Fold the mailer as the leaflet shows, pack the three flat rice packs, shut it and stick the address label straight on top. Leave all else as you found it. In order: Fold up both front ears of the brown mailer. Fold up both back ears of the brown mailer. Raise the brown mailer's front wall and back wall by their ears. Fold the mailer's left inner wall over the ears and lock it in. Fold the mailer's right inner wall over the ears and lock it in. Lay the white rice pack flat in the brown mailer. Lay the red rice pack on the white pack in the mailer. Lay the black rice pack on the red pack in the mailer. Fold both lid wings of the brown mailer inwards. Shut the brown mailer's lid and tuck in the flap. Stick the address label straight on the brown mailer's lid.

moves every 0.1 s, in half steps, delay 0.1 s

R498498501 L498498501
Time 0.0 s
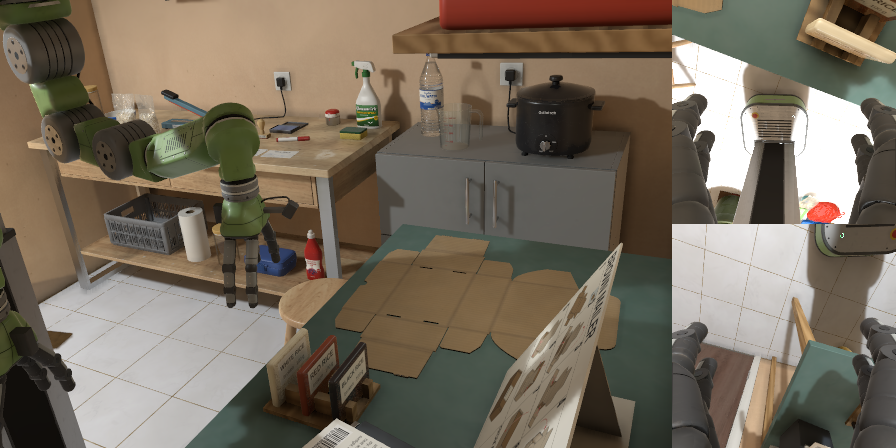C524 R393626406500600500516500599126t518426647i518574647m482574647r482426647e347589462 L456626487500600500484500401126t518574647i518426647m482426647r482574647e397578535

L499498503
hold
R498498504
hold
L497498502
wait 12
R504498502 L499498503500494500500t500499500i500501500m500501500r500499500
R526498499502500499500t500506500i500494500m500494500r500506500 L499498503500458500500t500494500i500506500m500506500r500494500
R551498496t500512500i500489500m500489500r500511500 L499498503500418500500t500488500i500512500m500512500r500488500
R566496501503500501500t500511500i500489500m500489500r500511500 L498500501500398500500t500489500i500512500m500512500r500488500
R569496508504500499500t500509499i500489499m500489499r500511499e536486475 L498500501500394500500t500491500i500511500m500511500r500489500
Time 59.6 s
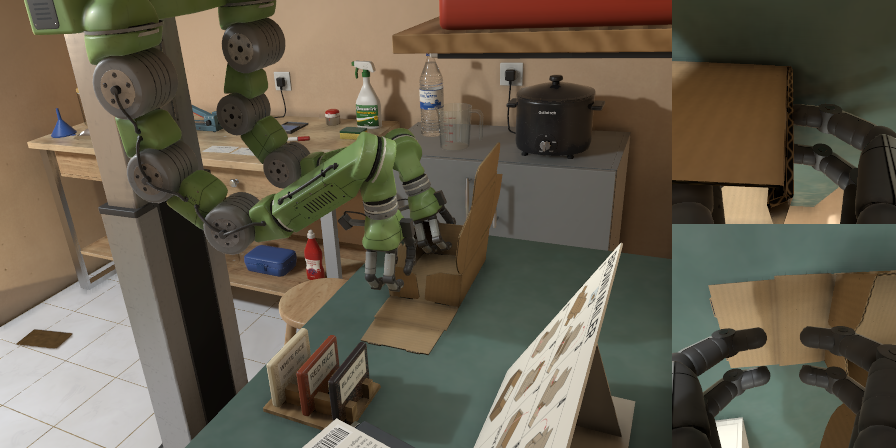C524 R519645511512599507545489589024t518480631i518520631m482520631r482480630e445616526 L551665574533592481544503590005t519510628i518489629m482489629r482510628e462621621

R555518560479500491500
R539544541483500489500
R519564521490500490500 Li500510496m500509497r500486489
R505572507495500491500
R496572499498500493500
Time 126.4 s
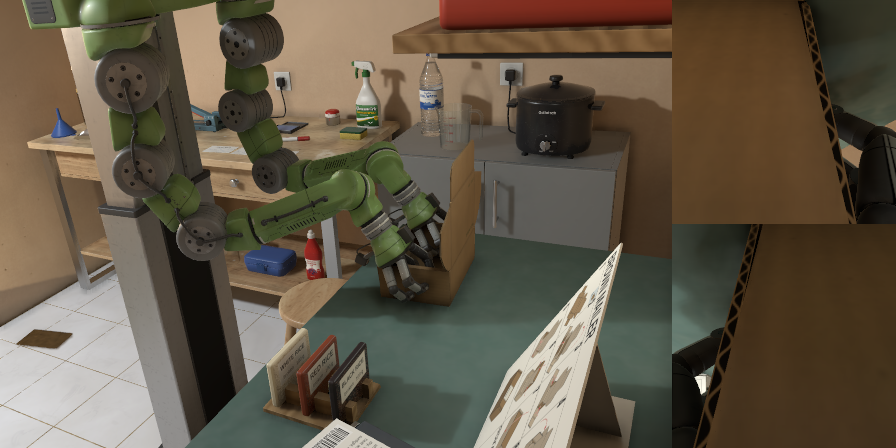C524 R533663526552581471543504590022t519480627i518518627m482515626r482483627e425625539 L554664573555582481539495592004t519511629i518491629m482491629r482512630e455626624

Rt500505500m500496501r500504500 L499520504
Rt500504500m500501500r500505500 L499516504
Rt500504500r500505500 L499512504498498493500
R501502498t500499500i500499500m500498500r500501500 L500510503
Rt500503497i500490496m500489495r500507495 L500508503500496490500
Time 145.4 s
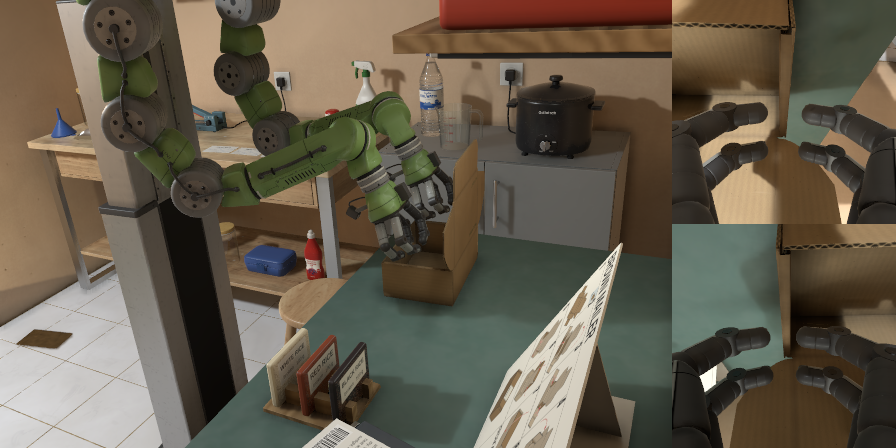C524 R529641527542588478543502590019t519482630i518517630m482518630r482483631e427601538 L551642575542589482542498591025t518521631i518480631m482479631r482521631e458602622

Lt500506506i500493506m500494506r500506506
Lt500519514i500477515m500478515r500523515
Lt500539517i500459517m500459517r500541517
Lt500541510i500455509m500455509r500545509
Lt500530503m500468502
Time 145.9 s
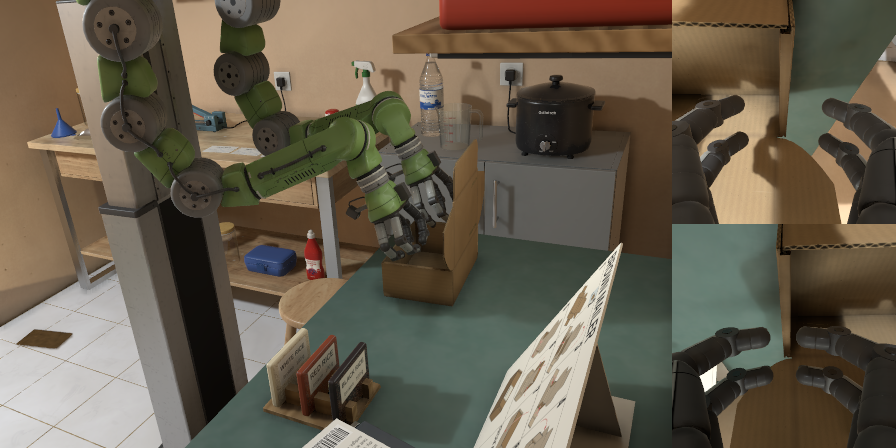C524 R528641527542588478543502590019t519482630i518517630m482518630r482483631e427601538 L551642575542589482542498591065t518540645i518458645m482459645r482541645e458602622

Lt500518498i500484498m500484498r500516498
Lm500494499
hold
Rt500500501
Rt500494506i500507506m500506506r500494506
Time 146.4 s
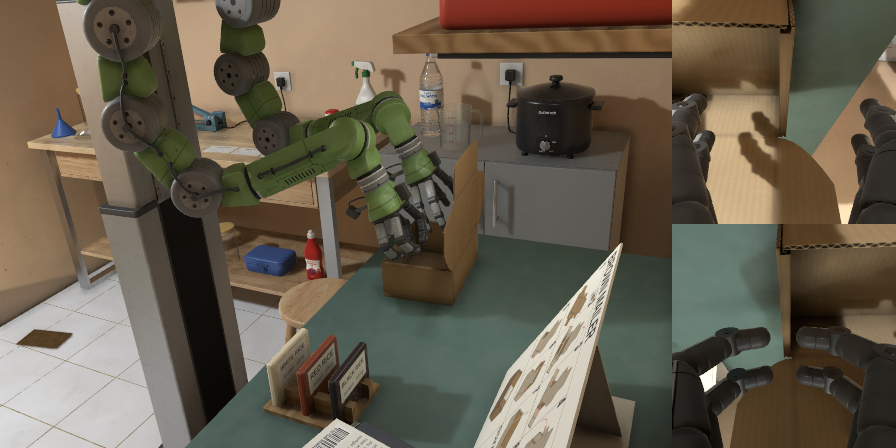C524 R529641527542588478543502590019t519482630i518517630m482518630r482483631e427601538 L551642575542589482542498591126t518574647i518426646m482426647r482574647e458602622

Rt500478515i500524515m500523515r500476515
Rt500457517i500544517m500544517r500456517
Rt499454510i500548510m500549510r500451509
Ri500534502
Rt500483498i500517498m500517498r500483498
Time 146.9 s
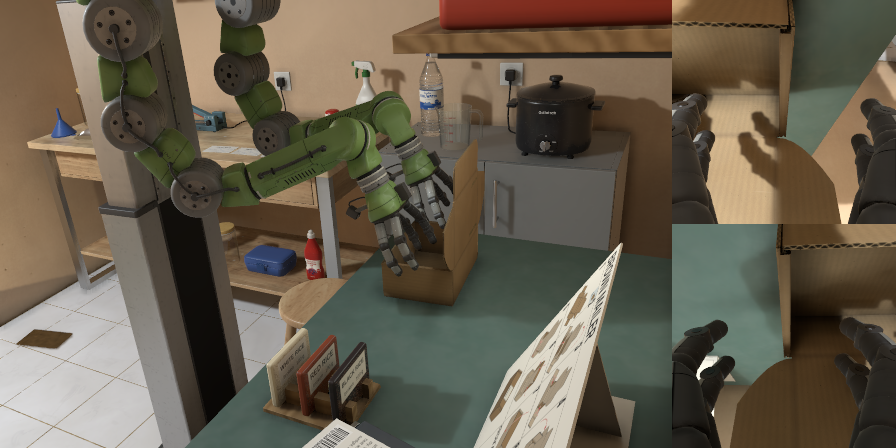C524 R529641527542588478543502590110t519437649i518564649m482564649r482436649e427601538 L551642575542589482542498591126t518574647i518426646m482426647r482574647e458602622

hold
Rm500502499
R493498492 L499498502500502500500t500497500i500503500m500503500r500497500
R476494460502502507500 L503492513502514501500t500491500i500509500m500509500r500491500
R456490424507502513500 L508486525504528501500t500488500i500512500m500512500r500488500
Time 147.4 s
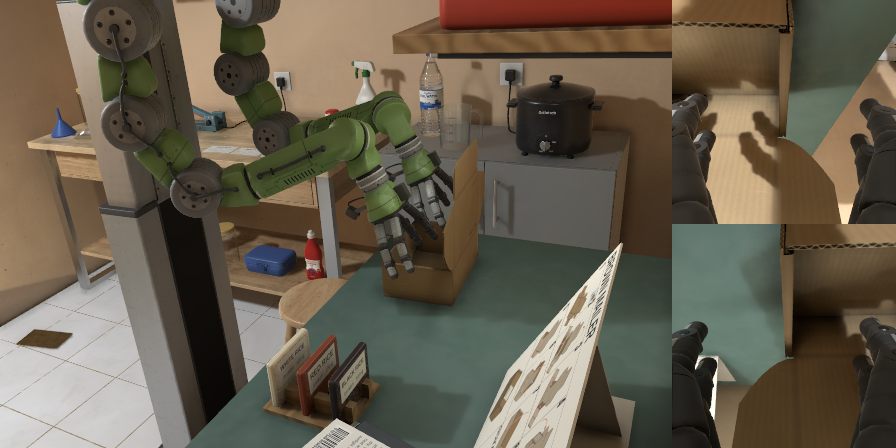C524 R528641526542588479543502590126t519426647i518573647m482574647r482426647e426601538 L551642575542589482543498590126t518572647i518428647m482428647r482572647e458602622

R446488405510502516500 L510482532506536502500t500489500i500511500m500511500r500489500
R441490401509502518500 L510482532507538503500t500492500i500511500m500511500r500489500
R439488404509504518500 L510482532507536503500t500494500i500511500m500511500r500489500
R436488407509504518500 L510482532507536503500t500495500i500511500m500511500r500489500
R428488414509502518500 L510482532507536503500t500495500i500511500m500511500r500489500
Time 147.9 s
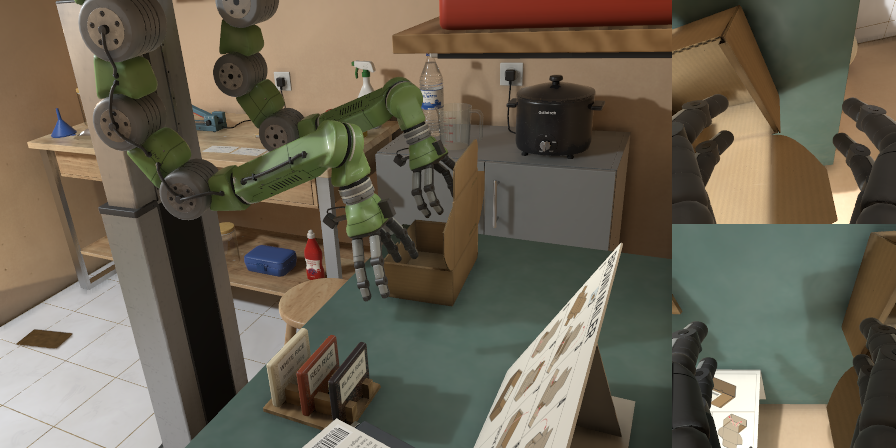C524 R513638502528595486545500589126t519426647i518573647m482574647r482426647e425600533 L554638583533591475569495573095t518557647i518446647m482446647r482554647e462600623

R422490419508502519500 L512480530509536502500t500494500i500511500m500511500r500489500
R415490424506504518500 L512482530509536502500t500492500i500511500m500511500r500489500
R411490428507504516500 L510484532507536503500t500491500i500512500m500512500r500489500
R406492435507502516500 L512482533507536503500t500491500i500512500m500512500r500488500
R405492439507502516500 L513482531507538503500t500491500i500512500m500512500r500488500
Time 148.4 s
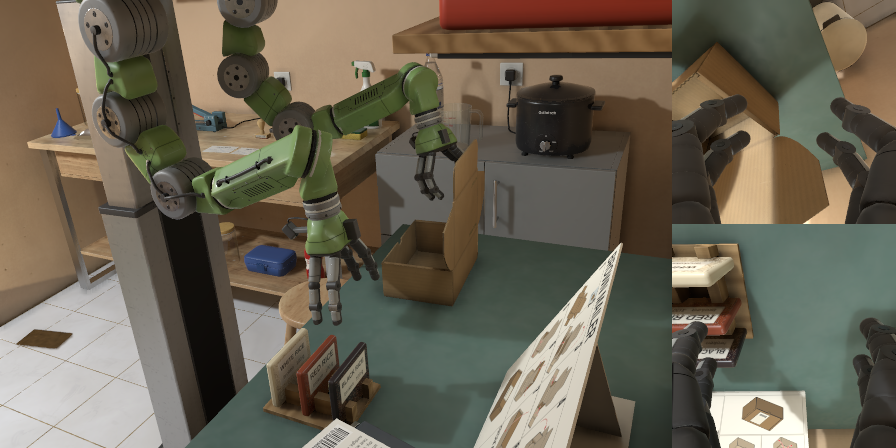C524 R495636484516598492547500589126t519426647i518573647m482574647r482426647e422597528 L556634590523593472587493549071t518548647i518460647m482460647r482540647e470597623

R403492442507502516500 L515482530507538503500t500492500i500512500m500512500r500488500
R404492443507502516500 L514484527507536503500t500489500i500505500m500506500r500494500
R411502448506502515500 L518484525509536502500t500488500i500505500m500505500r500494500
R426510458504502514500 L522484520509536502500t500488500
R453510475 L526484516507536503500t500497499i500508498m500508498r500492498
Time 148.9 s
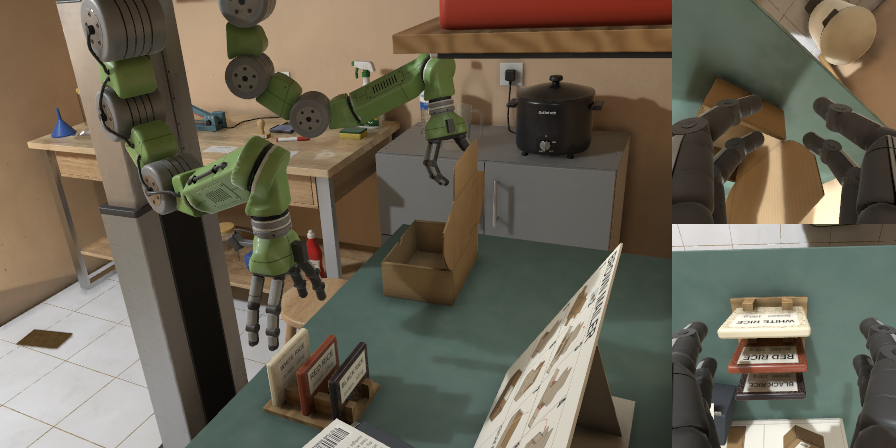C524 R469635468503600499548499588126t519426647i518573647m482574647r482426647e419594525 L561630598510596473599494515041t518530647i518474647m482474647r482526647e480591623

R482504491 L531484512506536502500t500490496i500518494m500518494r500483494
L539486506506538502500t500497499i500503499m500503499r500497499
L548488498509538502500t500498501i500495502m500495502r500505502
L561490485509536502500i500490503m500490503r500510503
L570492474507534503500
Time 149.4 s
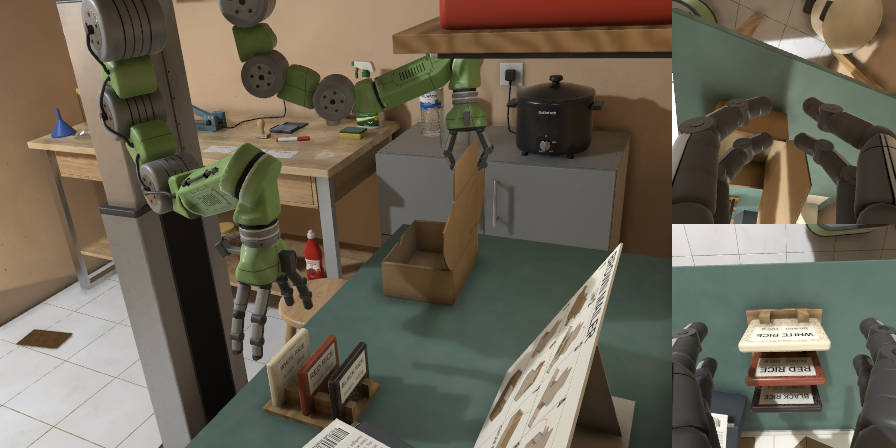C524 R465636466500600500548500588126t519426647i518573647m482574647r482426647e418593524 L569627599500597477599497485025t518523646i518482645m482482645r482518645e495582622

L575490468506534502500
L569490468506532499500
L543492481504520498500
L516494493501508498500
hold
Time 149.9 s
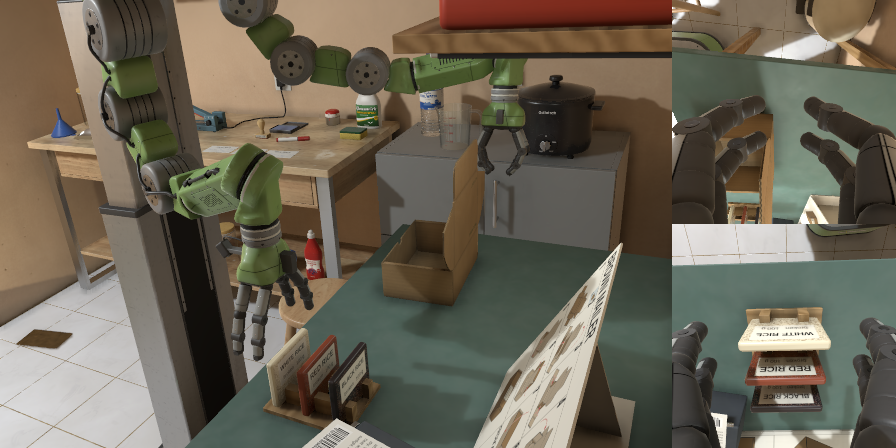C524 R466636466500600500548500588126t519426647i518573647m482574647r482426647e418593525 L587625593491598484591501458032t518524647i518476646m482476647r482524647e515567616

hold
hold
hold
hold
R502500501
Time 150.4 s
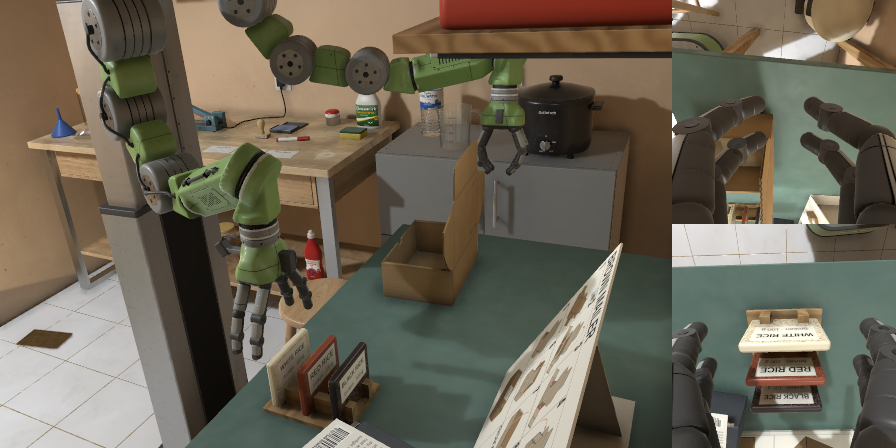C524 R465636466500600500548500588126t519426647i518573647m482574647r482426647e418593525 L586625593492598484591500458032t518524647i518476646m482476647r482524647e515567616

hold
hold
L496498502
hold
R497512500t500505500i500495500m500494500r500505500
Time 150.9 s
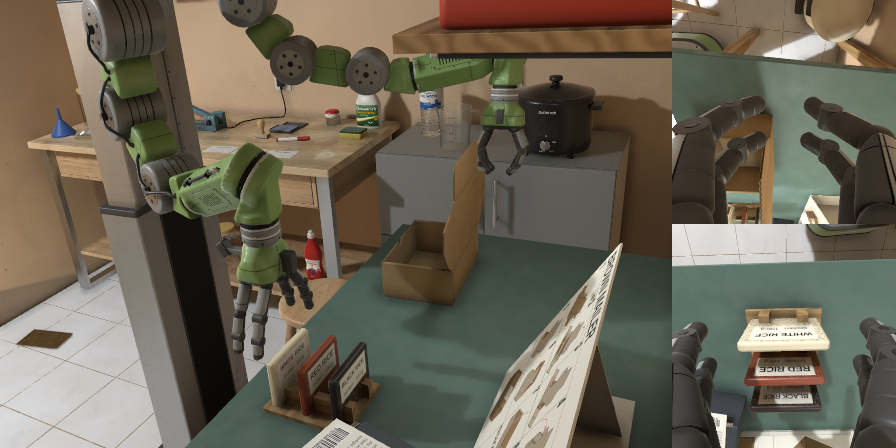C524 R466636466500600500548500588126t519426647i518573647m482574647r482426647e418593525 L586625593492598484591500458032t518524647i518476646m482476647r482524647e515567616

R497534500500502500500t500511500i500489500m500489500r500511500
R497550500t500511500i500489500m500488500r500511500
R497552500t500509499i500491499m500495499r500509499
R497538500t500500501i500497501m500496501r500502501
R497518500t500502501i500493502m500491502r500508502
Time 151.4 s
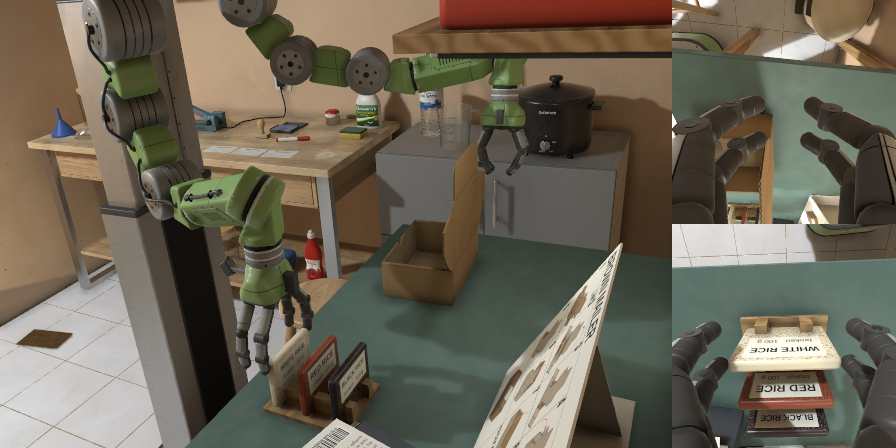C524 R465646466500600500549500587105t519439647i518560647m482563646r482438647e418597525 L586625593492598484591500458032t518524647i518476646m482476647r482524647e515567616

Rt500505502i500489503m500486503r500512503
Ri500489502
Rt500507500i500490500m500485501r500514501
Rm500485501
hold
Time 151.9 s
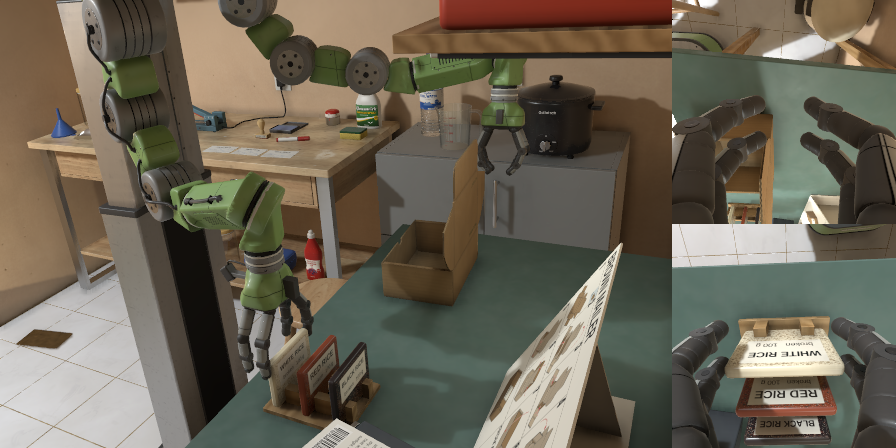C524 R465647466500600500549500587087t519445649i518548649m482560647r482439648e417597526 L586625593492598484591500458032t518524647i518476646m482476647r482524647e515567616

hold
Rt500494498i500513498m500499499r500502499 L497498500
hold
hold
Rm500497500r500503500
Rr500504500
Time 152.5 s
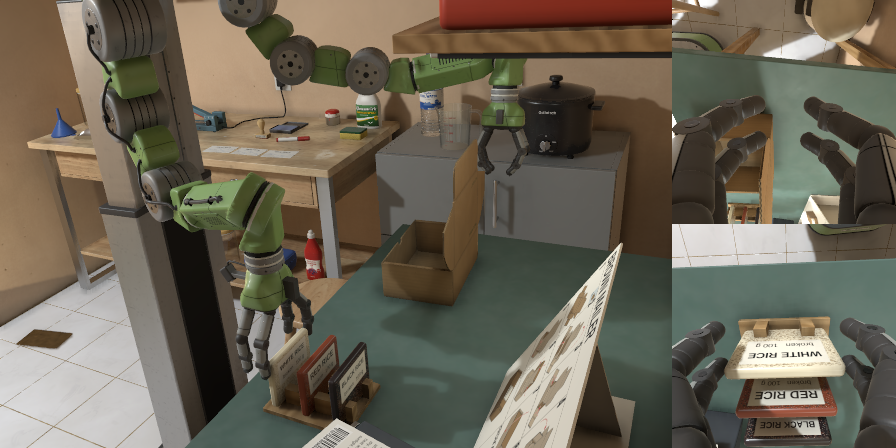C524 R465647466500600500549500587100t519441646i518557647m482562646r482438646e417597526 L586625593492598484591500458032t518524647i518476646m482476647r482524647e515567616

R499496502m500496501
hold
Rm500495501r500505500
Rr500505501
Rm500494501
R497492500r500505501
R497464500m500493501r500506501
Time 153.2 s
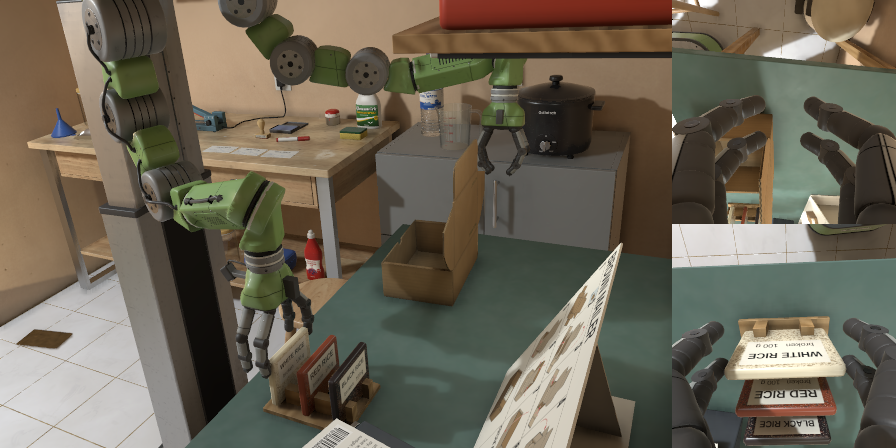C524 R465647466500600500549500587102t519441646i518559647m482562646r482439646e417597526 L586625593492598484591500458032t518524647i518476646m482476647r482524647e515567616

R497432500
R499406502500500497500m500493502
R503398505498500496500m500492502r500507502
R527412524498500496500
R553436546498498496500
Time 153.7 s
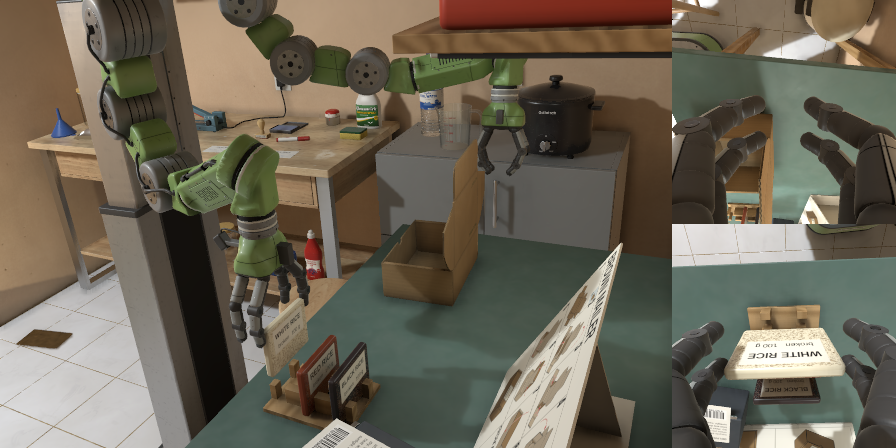C524 R466630467502600499549500587102t519441646i518559647m482561647r482439646e418591525 L586625593492598484591500458032t518524647i518476646m482476647r482524647e515567616

R573468562499498494500m500492501r500508502
R584488571499498494500r500509502
R587498573498498496500r500509501
R586498572498498496500r500510501
R585498573499498494500m500491501
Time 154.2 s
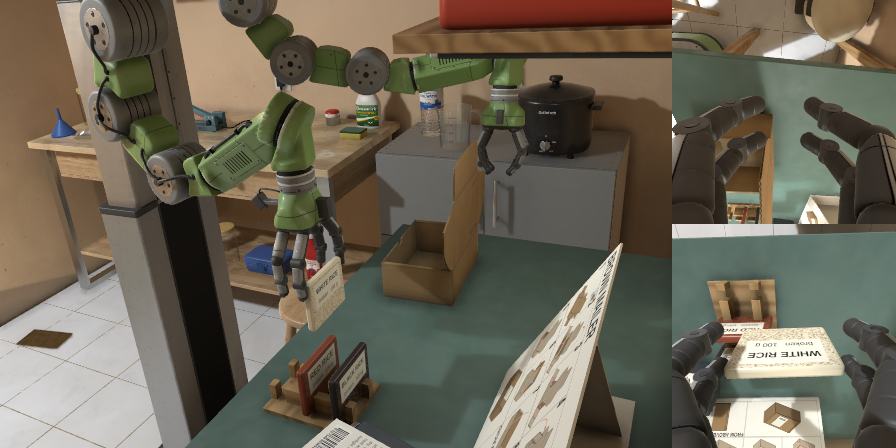C524 R484622482505600497548501588102t519441646i518559647m482561647r482439647e423589526 L587625593492598484591500458032t518524647i518476646m482476647r482524647e515567616

R582500577499498494500
R578500581499498492500r500510501
R576500584498496490500m500490501
R572498586496496489500
R569498589496498489500r500510501
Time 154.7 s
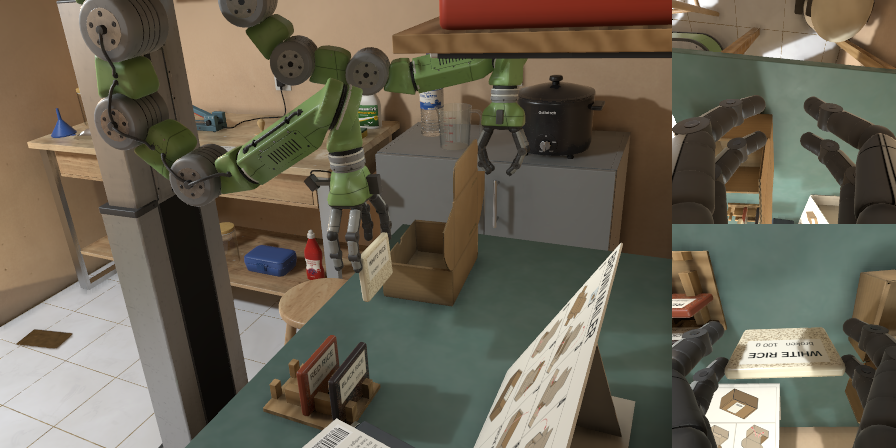C524 R505622501509599495546500589102t519441646i518559647m482561647r482439647e433592529 L587625593492598484591500458032t518524647i518476646m482476647r482524647e515568616

R564498590496498486500m500489501r500511501
R558500593496498486500
R555500598494498485500
R550498600494498485500m500488501
R549498601494496482500
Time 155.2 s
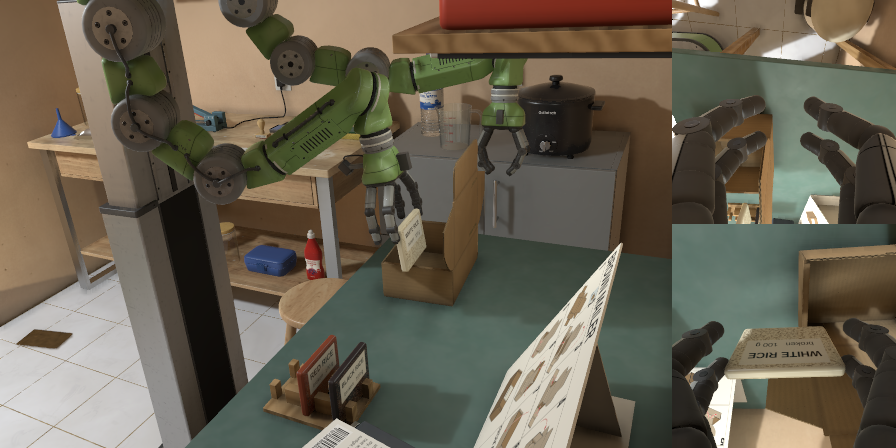C524 R521623523518598491545500589102t519441646i518559647m482561646r482439646e440594536 L587625593492598484591500458032t518524647i518476646m482476647r482524647e515568616

R548500600494496482500r500512501
R547514595495498483500m500488501
R545530578496498486500
R539556544498498490500r500513501
R531576512m500487501
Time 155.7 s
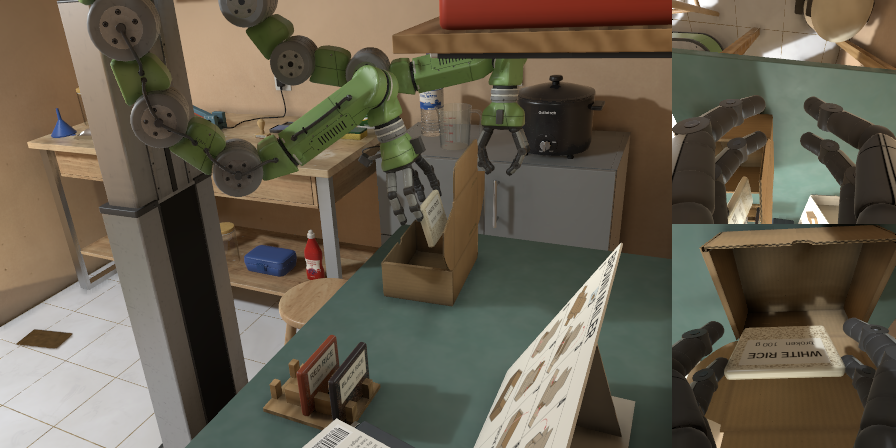C524 R536626549531594485543500590102t519441646i518559647m482561646r482439646e445595545 L587625593492598484591500458032t518524647i518476646m482476647r482524647e515568616

R526588493
R521588486r500513502
R509578489503500503500m500486502
R495566496504500508500
R478546505507500516500r500514502
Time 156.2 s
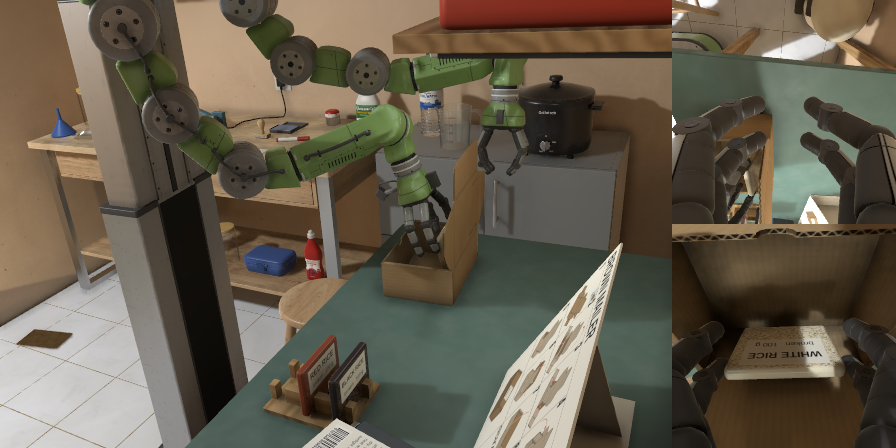C524 R543647551532594485543500590102t519441646i518559647m482561646r482439646e447596545 L587625593492598484591500458032t518524647i518476646m482476647r482524647e515568616

R464532512512500523500m500486502
R460534514515500530500r500515502
R466542511515500533500
R474546507516500534500m500485502r500515502
R481546505516500531500
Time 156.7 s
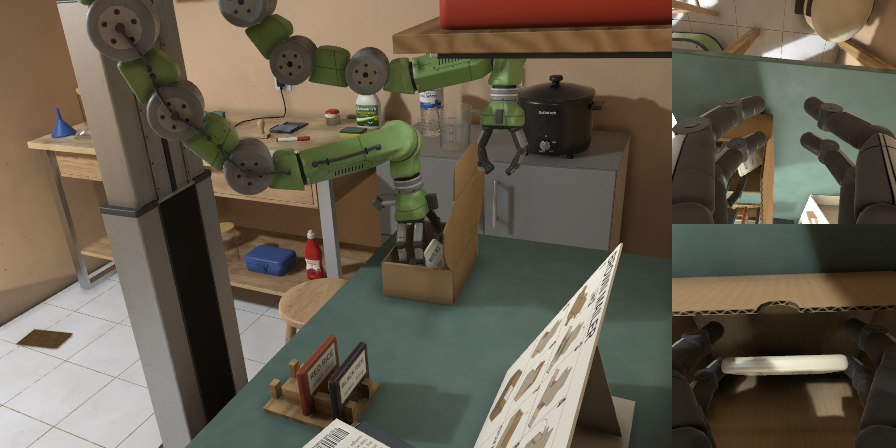C524 R536656554515599493543500590102t519441646i518559647m482561646r482439646e451594545 L586625593492598484591500458032t518524647i518476646m482476647r482524647e515568616

R489528501511500519500r500515502
Re521474499
Rm500484502r500516502e510480500
R496496499500500500500
hold
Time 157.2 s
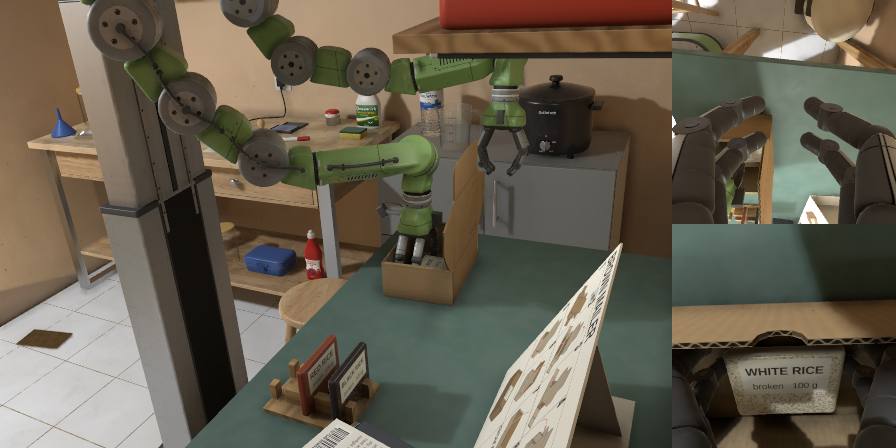C524 R533664555497600502543500590102t519441646i518559647m482561646r482439646e458591544 L587625593492598484591500458032t518524647i518476646m482476647r482524647e515568616

hold
Rm500483502
Rr500517501
hold
hold
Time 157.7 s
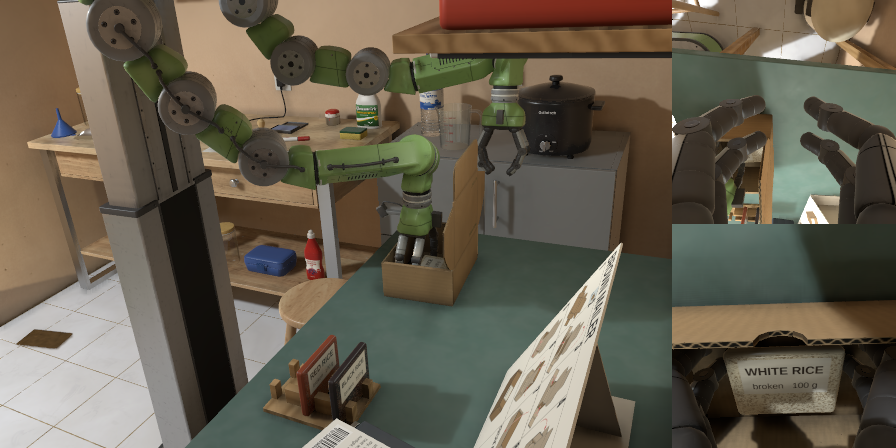C524 R533664555497600502543500590102t519441646i518559647m482560646r482440646e458590544 L587625593492598484591500458032t518524647i518476646m482476647r482524647e515568616

hold
Rt500494500i500506500m500489503r500511503
Rt500490501i500512500m500496505r500504505
Rt500486500i500514500m500501505r500499505
R497498497m500503503r500496503
Rm500505501r500494501
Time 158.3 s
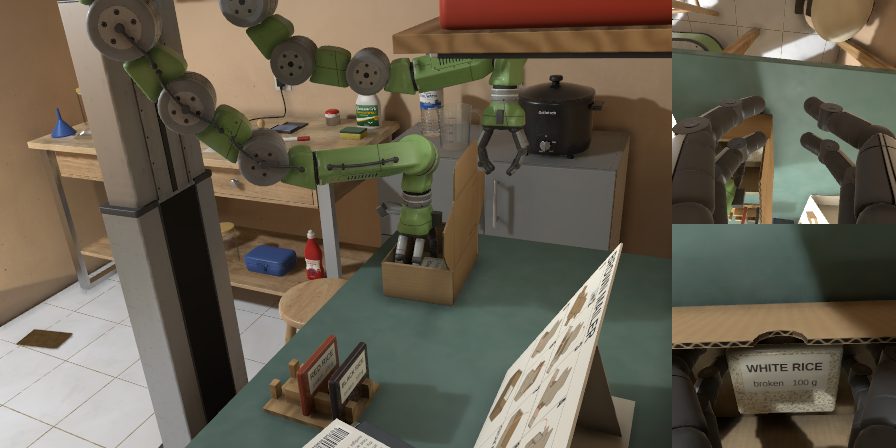C524 R533664555497600502543500590123t519431647i518570647m482562650r482438650e458590544 L587625593492598484591500458032t518524647i518476646m482476647r482524647e515568616

Rm500506499r500493499
Rm500507498r500493498
Rm500506498r500494498
Rm500506497r500495497
hold
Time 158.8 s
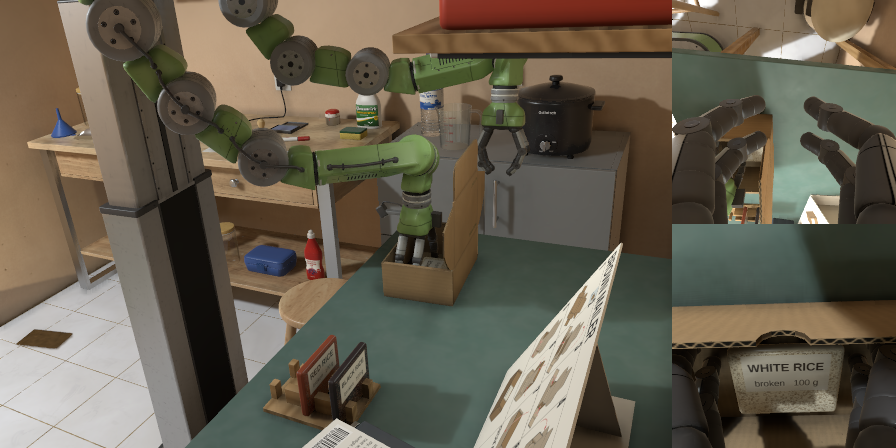C524 R532664555497600502543500590126t519426646i518574647m482570649r482429649e458591544 L587625593492598484591500458032t518524647i518476646m482476647r482524647e515568616

R497498500m500502498
hold
R497482500r500499499
R497454500
R498424499
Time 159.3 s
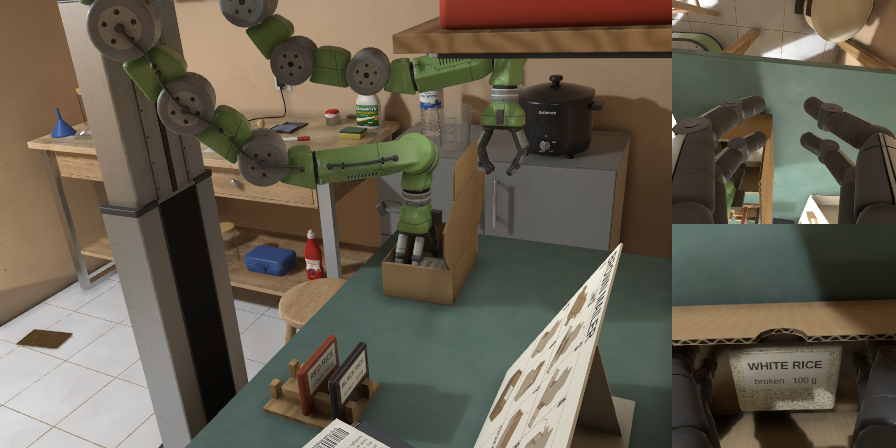C524 R533662555497600502542500591126t519426646i518574647m482574647r482426647e458591544 L587625593492598484591500458032t518524647i518476646m482476647r482524647e515568616

R497402497
R495394493
R491396485
R484418459
R474454427
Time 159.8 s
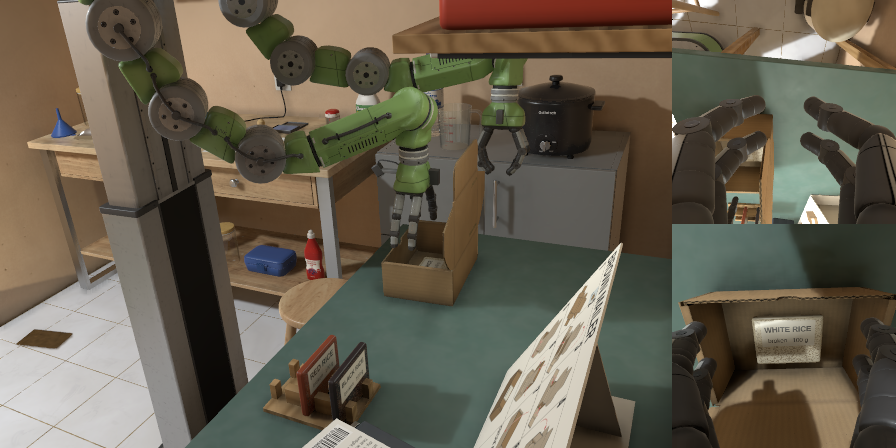C524 R532638553498600502542499591126t519426646i518574647m482574647r482426646e457589543 L587625593492598484591500458032t518524647i518476646m482476647r482524647e515568616

R464486404499502502500
R462498395
R460498393500502500500
R459498398500502500500
R458498399497504500500
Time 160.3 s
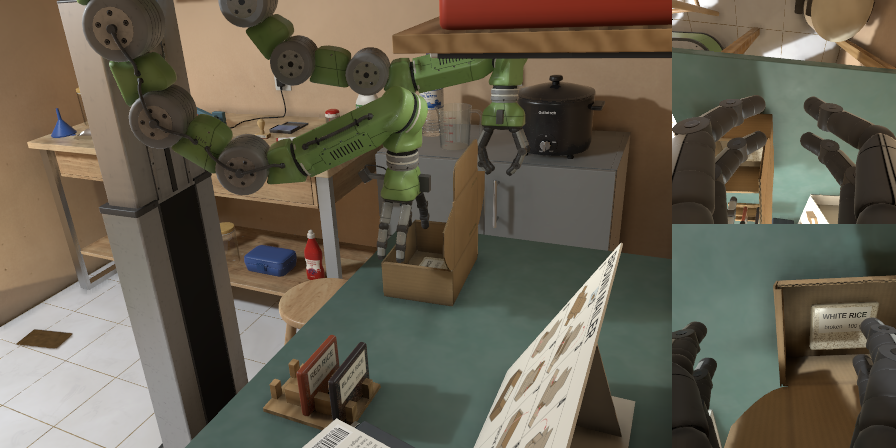C524 R523634528498600502544499590126t519426646i518574647m482574647r482426646e451591535 L587625593492598484591500458032t518524647i518476646m482476647r482524647e515567616

R455498400
R451498401498502499500
R447498403
R443500405498502499500
R440498408
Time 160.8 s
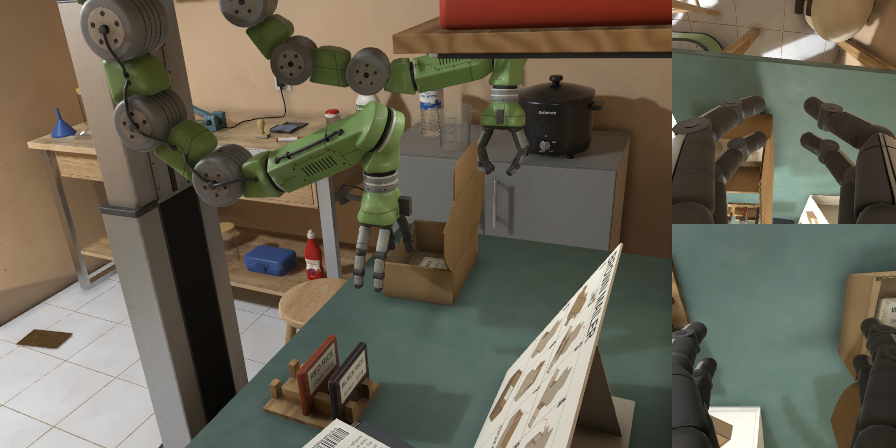C524 R513634505499600502545499589126t519426646i518574647m482574647r482426646e442592527 L587625593492598484591500458032t518524647i518476646m482476647r482524647e515568616

R436498410499504502500
R434498413
R431500416497502500500
R429500417
R427498418498502499500
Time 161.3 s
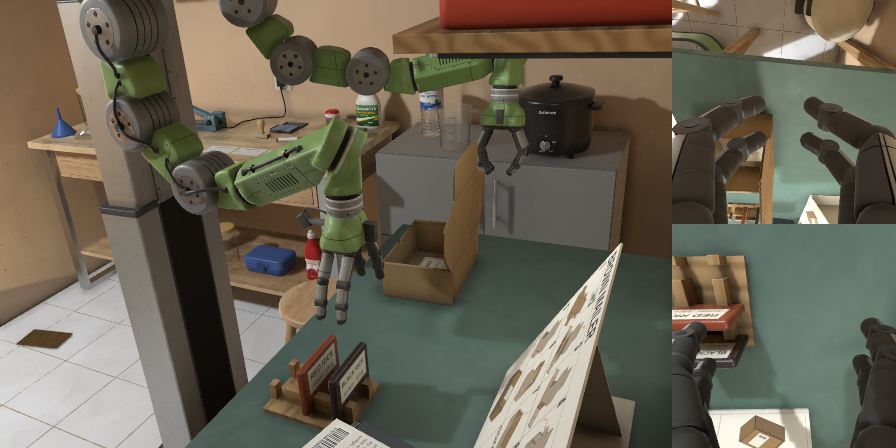C524 R495634480500600501547499588126t519426646i518574647m482574647r482426646e434593521 L587625593492598484591500458032t518524647i518476646m482476647r482524647e515568616

R427498418
R431504423499502502500
R439512433499502502500
R456514452497502500500
R479508478
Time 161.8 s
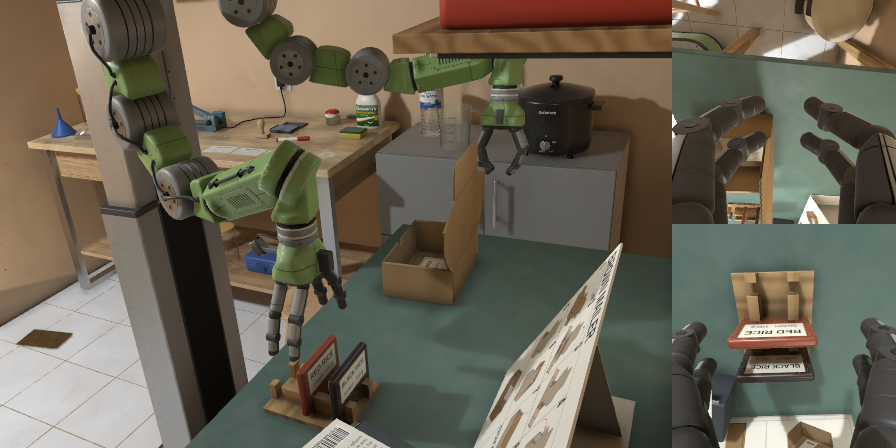C524 R479635461500600501549499587126t519426646i518574647m482574647r482426646e428593516 L586625593492598484591500458032t518524647i518476646m482476647r482524647e515567616

hold
hold
hold
hold
hold
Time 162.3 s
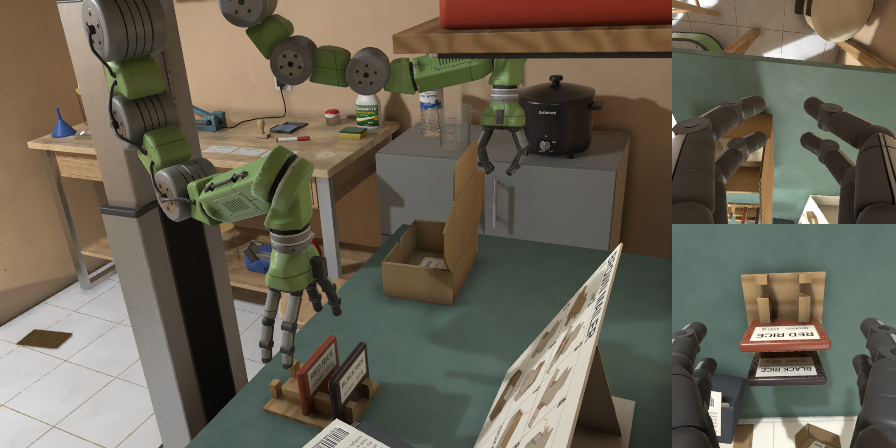C524 R477636459500600500549500587126t519426646i518574647m482574647r482426646e428594515 L586625593492598484591500458032t518524647i518476646m482476647r482524647e515567616

R497500503
hold
hold
hold
R500522500t500506500i500494500m500495500r500506500
R500544500t500512500i500489500m500489500r500511500
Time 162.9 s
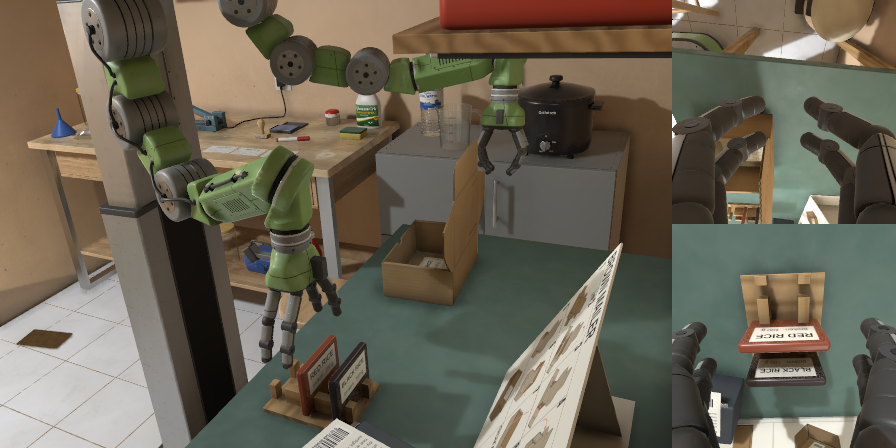C524 R477636460500600500549500587126t519426646i518574647m482574647r482426646e427594515 L586625593492598484591500458032t518524647i518476646m482476647r482524647e515567616

R500554500t500512500i500489500m500489500r500512500
R500546500t500507500i500496500m500496500r500504500
R499528502501500498500t500501501i500496501m500496501r500505501
Rt500504502i500491502m500490502r500510502
Rt500507502i500486502m500486502r500515502
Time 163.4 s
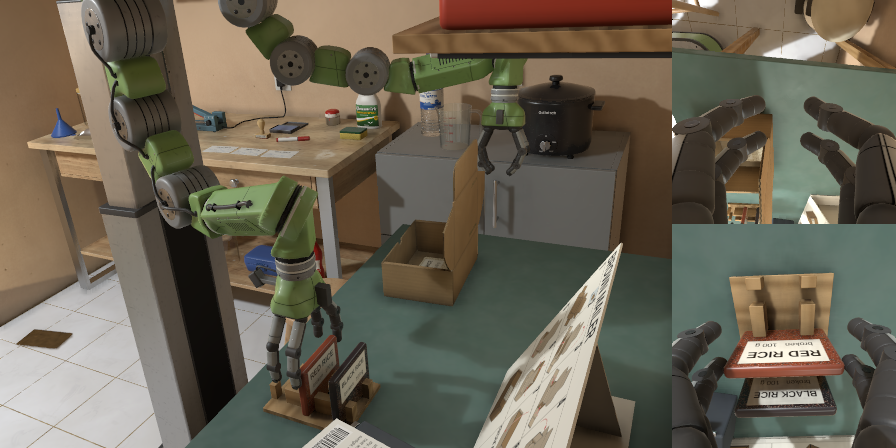C524 R478647460500600501549499587108t519438647i518562648m482562647r482438647e427597516 L586625593492598484591500458032t518524647i518476646m482476647r482524647e515567616

Rm500487502r500514502
Rt500506500i500492500m500486501r500514501
Ri500496500
hold
Rr500514502
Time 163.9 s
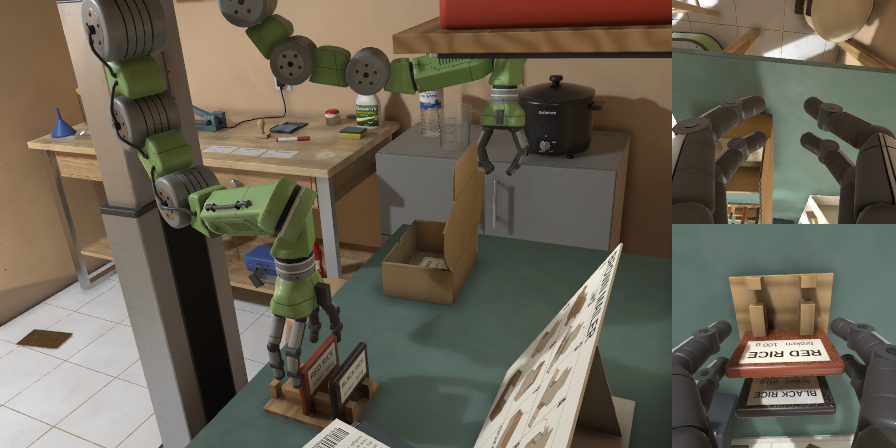C524 R478647460500600501549499587085t519448648i518548649m482561647r482439647e427597516 L586625593492598484591500458032t518524647i518476646m482476647r482524647e515567616

Rt500493498i500511497m500499499r500501499
Rm500498499
Ri500510498r500502499
Rr500503500
Rm500497500r500504501
R497482500m500496500
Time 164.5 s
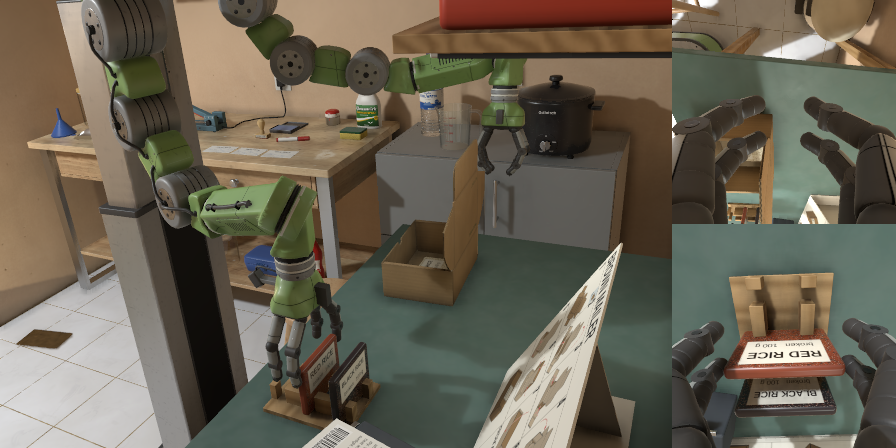C524 R478647460500600501549499587102t519441647i518559647m482562646r482438646e427597516 L586625593492598484591500458032t518524647i518476646m482476647r482524647e515567616

R497450500r500505501
R499418502498500499500m500495501
R499402502
R510406516498500496500m500495501r500506501
R528422538497500495500m500494501
